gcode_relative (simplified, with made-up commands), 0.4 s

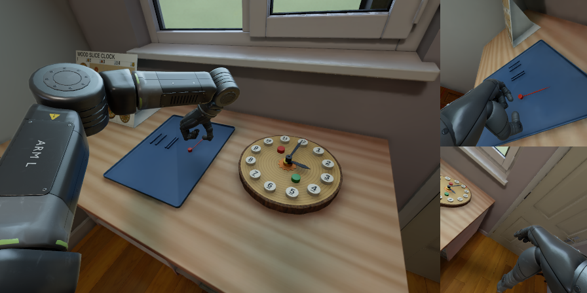R 300 -379 363, 1 0 -100, 100 0 1, 96, tips 15 -12 123, 21 106 124, 4 106 125, -13 107 122, -28 104 102. L 576 382 67, 0 -1 -100, 16 -99 0, 13, tips 17 -27 106, 17 -67 107, 6 -44 74, -10 -40 66, -22 -39 60. Base. Head 29 30. Camera 172 43 469, 64 41 -64, 47 -88 -9

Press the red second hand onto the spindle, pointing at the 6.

T1 G91 G1 X0.4 Y0.8 Z0.2
T2 G91 G1 X-4.9 Y40.4 Z-38.4 A-0.2 B0.1 C0.5 S12.8
